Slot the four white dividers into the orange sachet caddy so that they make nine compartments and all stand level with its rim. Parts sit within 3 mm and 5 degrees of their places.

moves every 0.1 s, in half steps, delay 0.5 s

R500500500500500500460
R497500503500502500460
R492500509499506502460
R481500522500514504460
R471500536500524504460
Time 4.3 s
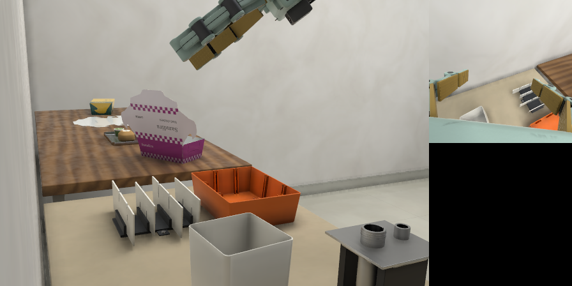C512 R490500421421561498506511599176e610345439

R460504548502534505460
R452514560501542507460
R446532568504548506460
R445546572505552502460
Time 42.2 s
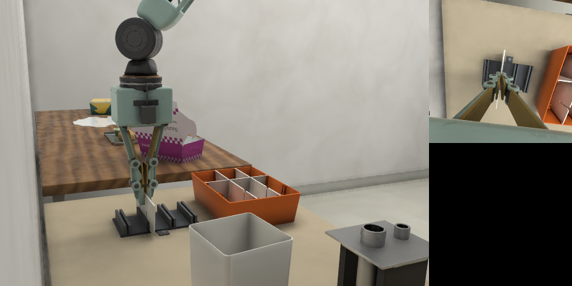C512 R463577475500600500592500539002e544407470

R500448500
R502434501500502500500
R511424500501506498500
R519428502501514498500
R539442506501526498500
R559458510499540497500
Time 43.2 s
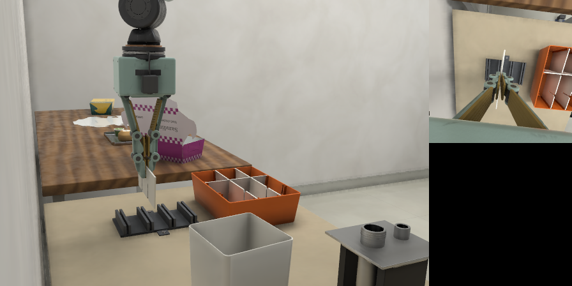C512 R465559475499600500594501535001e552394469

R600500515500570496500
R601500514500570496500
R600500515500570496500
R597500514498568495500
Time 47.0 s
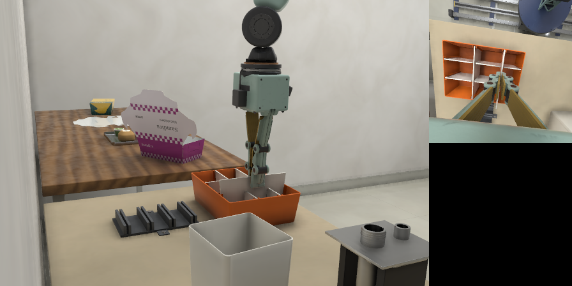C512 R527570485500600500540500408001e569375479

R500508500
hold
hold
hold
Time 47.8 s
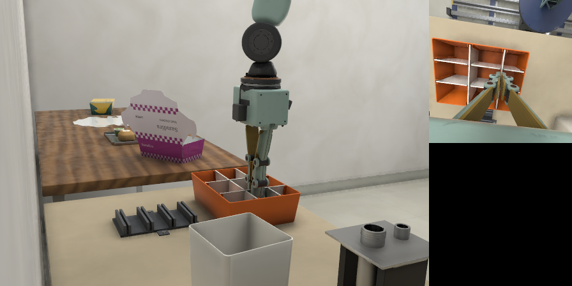C512 R527577485500600500540500408001e564380479

hold
hold
hold
R500500500500500500512
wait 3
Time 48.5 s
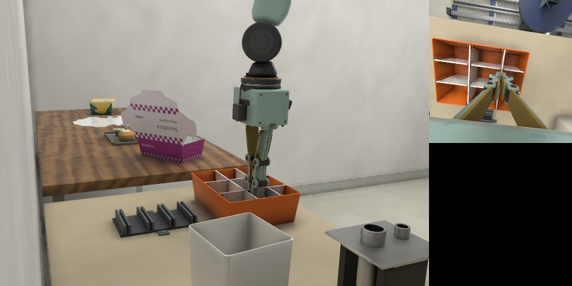C512 R527577485499600500540500408001e564380480

hold
hold
R500494500
R500484500
R500470500
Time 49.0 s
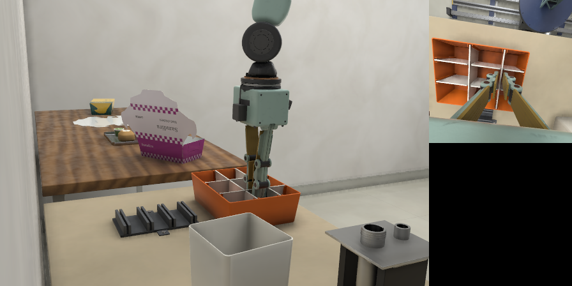C512 R527577485499600500540500408018e564380479

R500456500
R505444498
R514434497
R528432497501500498540
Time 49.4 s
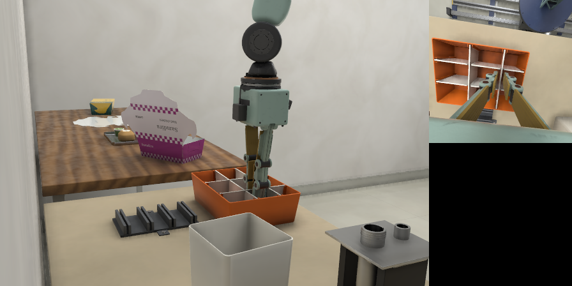C512 R527576485499600500540500408018e565379479

R541430496501500498540
R546434494500500500540
R549442493
R542454494499500497500
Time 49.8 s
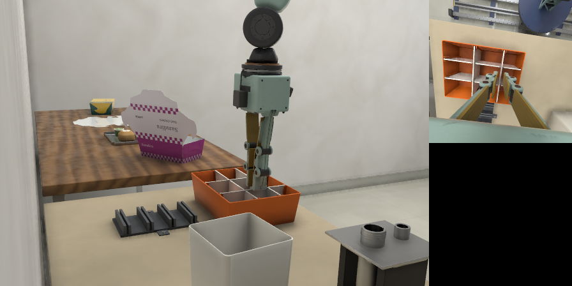C512 R528568485499600500540500408018e571373478

R528466495
R516480498
R507492499
hold
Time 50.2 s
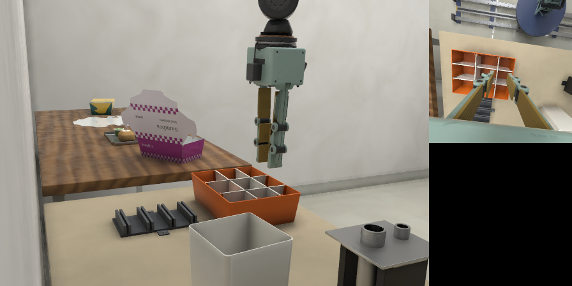C512 R535553484498600501540501408047e584361476

hold
hold
hold
hold
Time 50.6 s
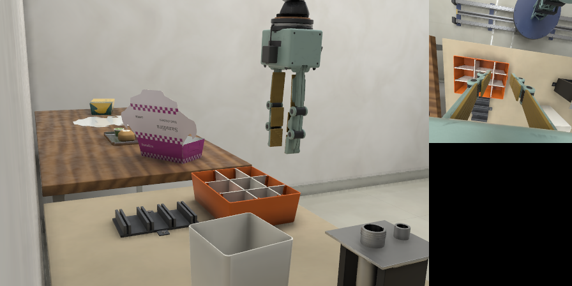C512 R542545483498600500540501408060e593354475

hold
hold
hold
hold
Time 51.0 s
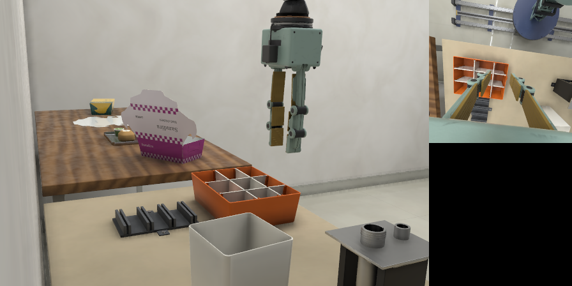C512 R542545483499600500540500408060e593354475

hold
hold
hold
hold
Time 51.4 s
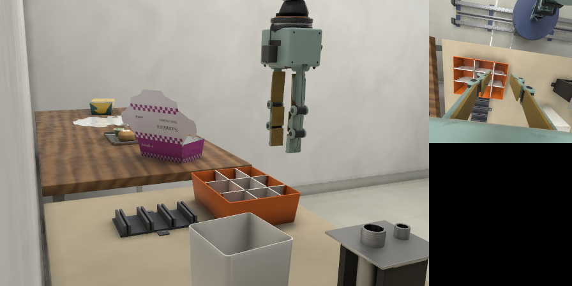C512 R542545483499600500540500408060e593354475

hold
hold
hold
hold
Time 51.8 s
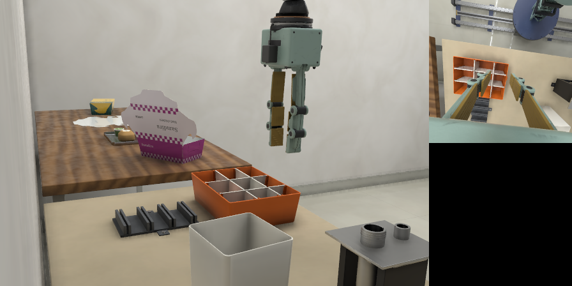C512 R542545483499600500540500408060e593354475

done
